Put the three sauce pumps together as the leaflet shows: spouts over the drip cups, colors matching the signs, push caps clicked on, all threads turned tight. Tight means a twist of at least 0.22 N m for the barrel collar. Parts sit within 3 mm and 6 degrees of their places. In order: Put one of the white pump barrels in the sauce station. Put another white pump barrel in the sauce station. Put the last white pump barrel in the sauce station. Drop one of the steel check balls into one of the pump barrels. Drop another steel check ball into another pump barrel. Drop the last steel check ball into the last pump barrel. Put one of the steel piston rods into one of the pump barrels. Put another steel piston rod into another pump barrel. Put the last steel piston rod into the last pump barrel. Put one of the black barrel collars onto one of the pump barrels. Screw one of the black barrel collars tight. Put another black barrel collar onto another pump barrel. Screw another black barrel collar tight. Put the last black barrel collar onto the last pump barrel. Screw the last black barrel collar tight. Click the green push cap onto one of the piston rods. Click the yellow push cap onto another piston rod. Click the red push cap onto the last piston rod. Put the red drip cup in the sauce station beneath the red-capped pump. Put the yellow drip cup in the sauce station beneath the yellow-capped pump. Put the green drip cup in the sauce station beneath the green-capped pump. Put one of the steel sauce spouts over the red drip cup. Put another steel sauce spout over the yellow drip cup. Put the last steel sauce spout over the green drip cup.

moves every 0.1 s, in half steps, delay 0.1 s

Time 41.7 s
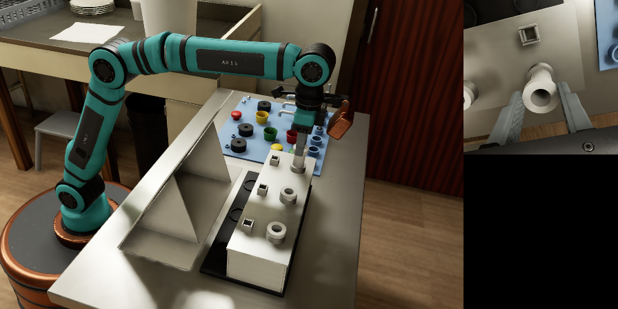C535 R551644458499600500533501595040

R498544501
R498526501
hold
hold
hold
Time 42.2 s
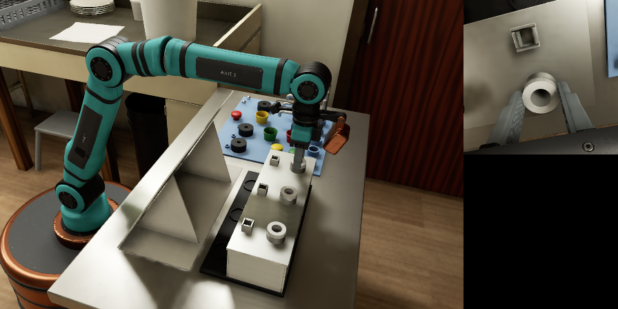C535 R551652458500600499533501595040

E500492
E500473
E500451
E500442
E500454
hold
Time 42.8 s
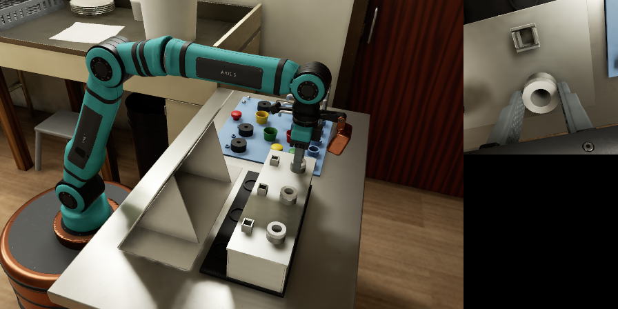C535 R551652458500600499533501595040

hold
hold
hold
hold
hold
R498498501500500500517
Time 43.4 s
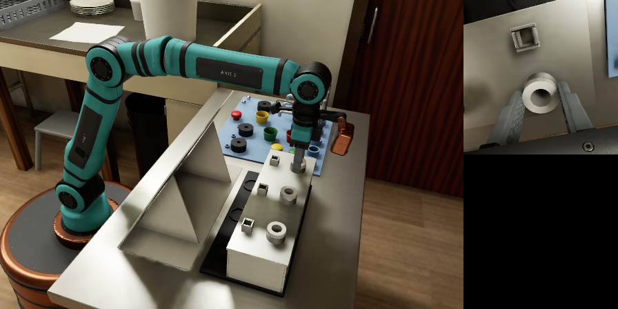C535 R551652458500600499533501595040

hold
hold
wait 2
R497486503
R498470505
R504458524
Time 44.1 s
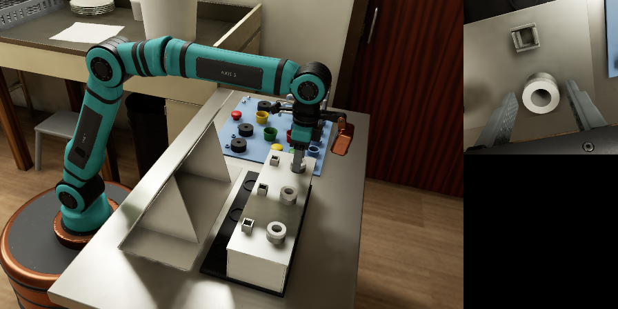C535 R551652458500600499533501595057

R510454547499500498500
R522462581499502496500
R528474611498502494500
R532490629498502494500
R534502637498502494500
